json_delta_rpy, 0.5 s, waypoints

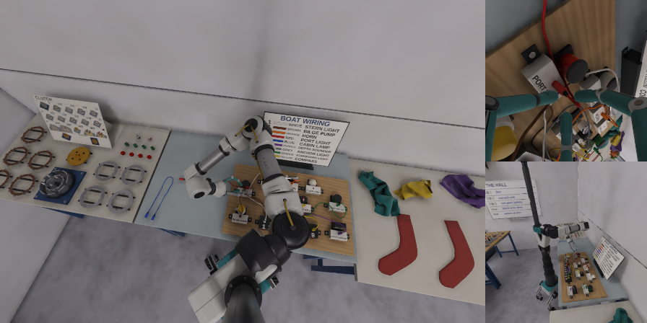R 336 -247 84, -17 -67 -72, -18 -70 69, 24, tips 0 -18 199, 16 9 200, -16 9 200. Base. Camera 33 -44 1104, 38 -27 -89, -59 -81 0

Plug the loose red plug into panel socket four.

{"arm": {"position": {"x": 41.0, "y": 67.7, "z": 50.5}, "rotation": {"roll": 12.8, "pitch": -3.4, "yaw": -0.4}, "thumb": {"thumb_x": 0.0, "thumb_y": -0.6, "thumb_z": 0.0}, "index": {"index_x": 0.0, "index_y": 0.4, "index_z": 0.0}, "middle": {"middle_x": 0.2, "middle_y": 0.2, "middle_z": -0.2}}, "base": {"forward": 0.1, "left": -0.1, "turn_left": 0.0}}
